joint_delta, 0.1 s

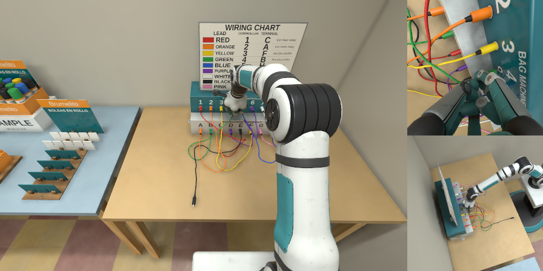R joints -4 33 80 -2 50 77, 746 46 983, 29 0 -96, 29 -95 9, 17, tips 0 25 104, 12 -6 149, 6 11 149, 4 -10 124, 23 10 79. Torso joints 608. Base. Head 0 45. Camera 24 187 1557, 71 0 -71, 0 -100 0

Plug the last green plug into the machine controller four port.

R500504495500502500505t500503495i495509496m502491497r508493488l498497513
